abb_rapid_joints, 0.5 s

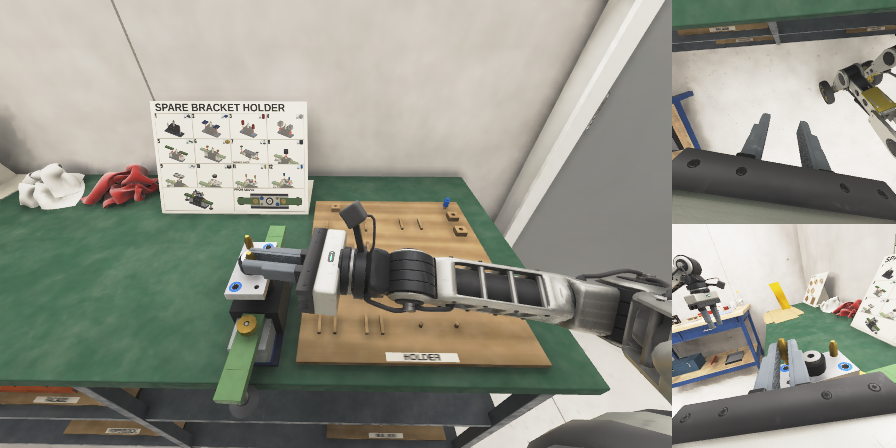R joints 29 52 -55 132 -151 9 24, 384 -7 989, 47 88 -1, 88 -47 0, 12. L joints 132 100 -115 120 -88 108 -16, 290 436 978, -1 0 -100, -62 -79 1, 36. Torso joints 377. Base. Head -20 40. Camera 120 -29 1259, 72 -26 -65, -34 -94 0
T_ROB_R: MoveAbsJ [28.6,51.8,-55.4,131.8,-151.5,9.5,23.9], vmax, fine, tool0;
T_ROB_R: g_MoveTo 11.6;
T_ROB_L: MoveAbsJ [131.8,100.3,-115.2,119.9,-87.7,107.7,-16.4], vmax, fine, tool0;
T_ROB_L: g_MoveTo 35.9;
Set_torso [376.9];
Set_base [0.0,0.0,0.0];
Set_head [-20.0,40.2];

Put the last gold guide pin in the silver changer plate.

T_ROB_R: MoveAbsJ [24.8,50.6,-54.6,129.9,-147.3,7.1,16.2], vmax, fine, tool0;
T_ROB_R: g_MoveTo 0.4;
Set_base [0.0,-0.1,0.0];
